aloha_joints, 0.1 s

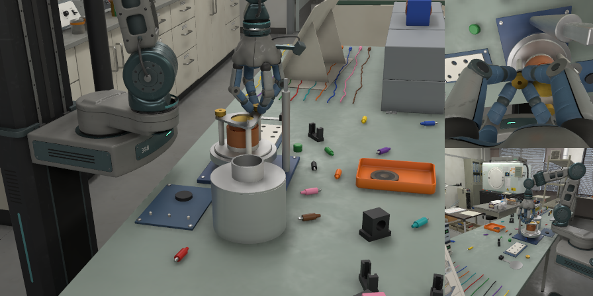R joints 11 -36 -17 132 0 65 160, 436 64 148, 0 0 -100, -71 -70 0, 19, tips 0 -18 156, 20 0 156, 0 20 156, -18 0 156. Torso joints 575. Base. Camera 904 -1099 567, -40 83 -39, 91 42 -4
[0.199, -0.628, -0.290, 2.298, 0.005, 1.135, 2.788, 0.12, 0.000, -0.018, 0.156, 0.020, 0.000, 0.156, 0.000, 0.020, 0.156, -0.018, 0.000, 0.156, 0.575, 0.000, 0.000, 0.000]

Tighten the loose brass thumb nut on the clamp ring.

[0.184, -0.601, -0.295, 2.296, 0.004, 1.143, 2.873, 0.11, 0.000, -0.019, 0.156, 0.021, 0.000, 0.156, 0.000, 0.021, 0.156, -0.019, 0.000, 0.156, 0.575, 0.000, 0.000, 0.000]
